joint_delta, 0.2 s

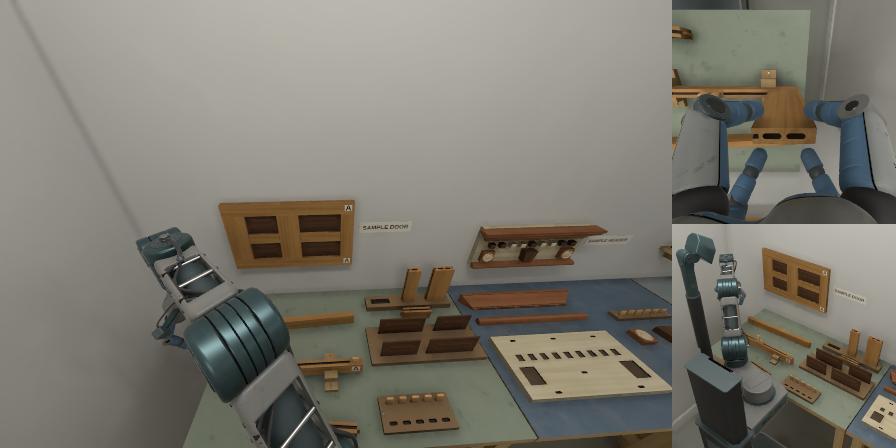R joints -77 32 27 72 0 82 1, 400 477 252, 0 0 -100, 70 71 0, 70, tips 0 -44 157, 45 0 157, 0 44 157, -44 0 157. Torso joints 589. Base. Camera 30 159 785, 85 -5 -52, -5 -100 0

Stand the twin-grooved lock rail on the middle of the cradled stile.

R524487475466490559499498t500500500i499500500m500500500r501500500 B500500500
